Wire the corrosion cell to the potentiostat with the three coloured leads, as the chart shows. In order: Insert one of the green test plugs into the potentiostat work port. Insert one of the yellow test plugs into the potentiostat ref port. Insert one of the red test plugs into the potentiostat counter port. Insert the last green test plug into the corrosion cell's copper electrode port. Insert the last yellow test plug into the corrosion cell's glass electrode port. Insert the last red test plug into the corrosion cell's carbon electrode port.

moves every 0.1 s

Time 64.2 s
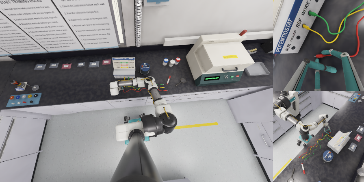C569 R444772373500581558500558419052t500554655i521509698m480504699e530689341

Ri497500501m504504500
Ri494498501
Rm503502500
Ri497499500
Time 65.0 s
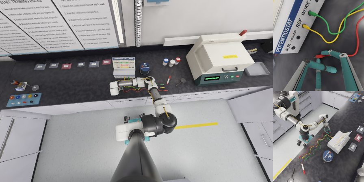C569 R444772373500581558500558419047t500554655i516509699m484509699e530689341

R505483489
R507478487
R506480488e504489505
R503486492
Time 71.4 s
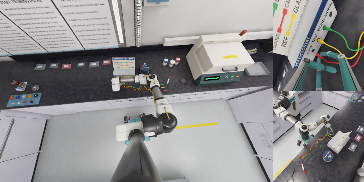C569 R448762390500574568493568427040t500554655i510507699m489508699e534683344

R499499502499502501500
R499500505498503502500
R498502507
R498503507
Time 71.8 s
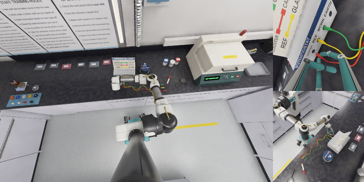C569 R448763391500575567490566426040t500554655i510507699m489508699e534683343

R497503506
R498502505
R498501504
R499499505
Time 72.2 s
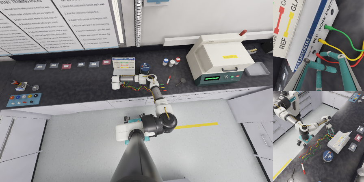C569 R447764394500575566490566426040t500554655i510507699m489508699e533684343

hold
hold
hold
hold
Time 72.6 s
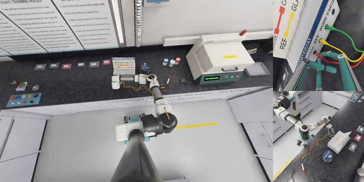C569 R447764395500575566490566426041t500554655i510508699m489509699e533683343

Ri479486489m523484488
Ri478485489m523483488
Ri479488490m521487490
Ri478496492m518495493
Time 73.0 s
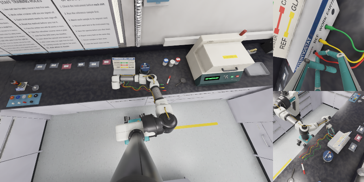C569 R447764394500575566490566425036t500554655i511499697m492500696e533683343

hold
hold
hold
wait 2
R499499503
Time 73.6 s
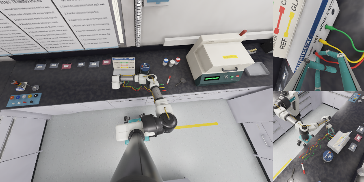C569 R447764394500575566490566425036t500554655i510500698m491501696e533683343

R499499504
R499499505
R499499506
hold
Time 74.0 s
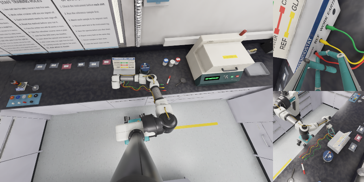C569 R447764396500575566490566425036t500554655i510501698m491502696e533683343

R499499503
hold
hold
Ri513508500m488507500
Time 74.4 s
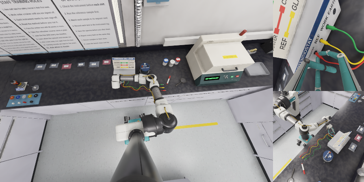C569 R447764396500575566490566425036t500554655i510502698m491502696e533683343

Ri513507498m487507498
Ri513506498m487506498
Ri504503500m496503501
Ri496501503m503500504
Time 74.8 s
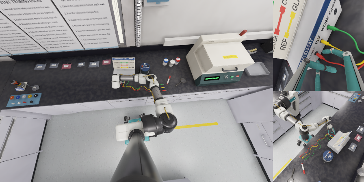C569 R447764396500575566490566426055t500554655i523509696m478509695e533683343

Ri493500503m506499504
Ri494499502
Rm503500501
hold
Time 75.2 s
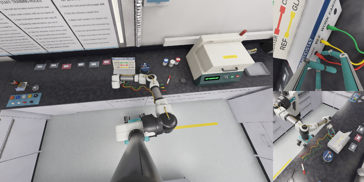C569 R447764396500575566490566426047t500554655i516509699m484509699e533683343

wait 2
R500499494500498499500
R500500489500496497500
R501500486500494495500
R500499487501494495500
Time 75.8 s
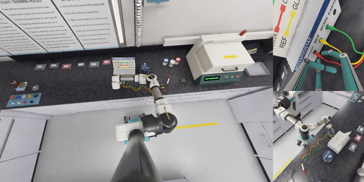C569 R447764394499575566495566425047t500554655i516509699m484509699e533683343

R500499491501496496500
hold
hold
hold
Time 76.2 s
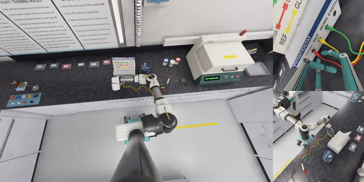C569 R447764392500574567500567426047t500554655i516509699m484509699e533683343

Ri490494500m510494500
Ri480489492m520489492
Ri480489492m520489492
Ri481490491m518490491
